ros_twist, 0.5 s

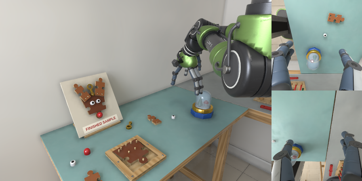R 616 -222 164, 0 0 -100, 26 -97 0, 126, tips 0 -75 146, 12 74 147, -12 74 147. L 425 33 177, 0 0 -100, 100 5 0, 125, tips 0 72 146, 12 -71 146, -12 -70 146. Base. Camera -72 564 439, 81 -46 -36, -51 -86 -4

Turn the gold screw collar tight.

finished: true
